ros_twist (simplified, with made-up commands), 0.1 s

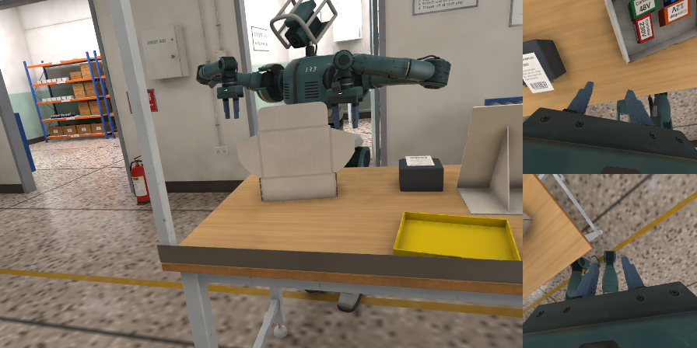R 345 -198 231, 8 1 -100, 5 -100 -1, 41. L 308 314 198, 0 1 -100, 0 -100 -1, 58. Base. Camera 1385 926 414, -69 -66 -28, -66 74 -11

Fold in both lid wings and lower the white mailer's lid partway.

right_twist: {linear: {x: 0.000, y: 0.000, z: 0.000}, angular: {x: 0.00, y: 0.00, z: 0.00}}
right_gripper: {position: 0.041}
left_twist: {linear: {x: 0.000, y: 0.000, z: 0.000}, angular: {x: 0.00, y: 0.00, z: 0.00}}
left_gripper: {position: 0.058}
cmd_vel: {linear: {x: 0.013, y: -0.110}, angular: {z: 0.61}}
